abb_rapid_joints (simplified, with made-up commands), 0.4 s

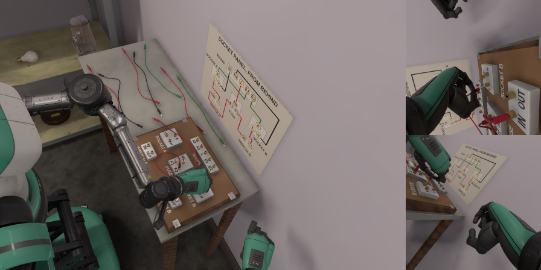R joints 89 79 -83 82 161 -41 -83, 618 -362 70, 41 40 -82, 58 58 57, 5, tips 18 32 107, 18 62 108, 6 44 74, -10 40 66, -22 39 60. L joints 114 -11 -103 78 43 -90 41, 573 -129 86, 46 63 -62, -81 58 -1, 0, tips 18 -37 106, 19 -54 108, 7 -45 62, -10 -42 56, -22 -42 51. Torso joints 153. Base. Camera 313 -462 900, 35 46 -82, 87 -48 10
T_ROB_R: MoveAbsJ [88.9,78.9,-83.4,82.4,160.8,-41.2,-82.7], v10, fine, tool0;
T_ROB_R: g_MoveTo 5.5;
T_ROB_R: Set_thumb [17.6,32.1,106.5];
T_ROB_R: Set_index [18.2,61.7,107.9];
T_ROB_R: Set_middle [6.3,43.5,74.2];
T_ROB_R: Set_ring [-9.7,40.3,66.2];
T_ROB_R: Set_little [-21.6,39.0,59.6];
T_ROB_L: MoveAbsJ [114.2,-11.2,-103.0,78.4,43.0,-90.1,40.6], v10, fine, tool0;
T_ROB_L: g_MoveTo 0.0;
T_ROB_L: Set_thumb [17.9,-36.6,105.7];
T_ROB_L: Set_index [18.9,-53.7,107.8];
T_ROB_L: Set_middle [6.7,-44.9,62.4];
T_ROB_L: Set_ring [-10.4,-42.1,56.1];
T_ROB_L: Set_little [-21.9,-41.7,51.2];
Set_torso [152.7];
Set_base [0.0,0.0,0.0];

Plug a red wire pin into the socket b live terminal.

T_ROB_R: MoveAbsJ [89.0,79.0,-83.3,82.4,160.8,-41.3,-82.6], v10, fine, tool0;
T_ROB_R: Set_thumb [17.6,32.0,106.6];
T_ROB_R: Set_index [18.2,62.1,107.6];
T_ROB_R: Set_middle [6.6,43.6,74.0];
T_ROB_R: Set_ring [-9.8,40.4,66.3];
T_ROB_R: Set_little [-21.4,39.0,59.6];
T_ROB_L: MoveAbsJ [110.7,-10.8,-100.4,78.5,38.9,-91.5,40.0], v40, fine, tool0;
T_ROB_L: Set_thumb [18.5,-41.9,103.2];
T_ROB_L: Set_index [19.7,-48.8,105.0];
T_ROB_L: Set_middle [6.7,-45.1,63.1];
T_ROB_L: Set_ring [-10.1,-42.0,56.1];
T_ROB_L: Set_little [-21.3,-41.1,51.3];
Set_base [0.0,-0.1,0.0];
